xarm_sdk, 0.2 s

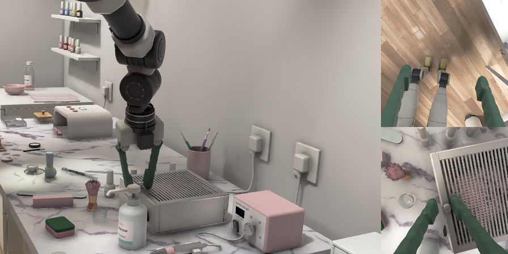R 418 -658 88, 25 8 -96, 67 -74 11, 26. L 348 -65 230, 0 0 -100, 0 -100 0, 124. Camera -676 -1079 490, 94 26 -22, 28 -96 6
right.set_servo_cartesian([417.9, -657.7, 88.1, 173.4, -14.0, 43.7])
right.set_gripper_position(176)
left.set_servo_cartesian([347.9, -64.9, 230.2, 179.9, 0.0, 0.0])
left.set_gripper_position(850)

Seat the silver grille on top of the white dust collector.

right.set_servo_cartesian([417.8, -659.2, 86.2, 173.7, -14.1, 43.6])
right.set_gripper_position(179)
left.set_servo_cartesian([348.6, -65.8, 230.0, 180.0, 0.0, 0.0])
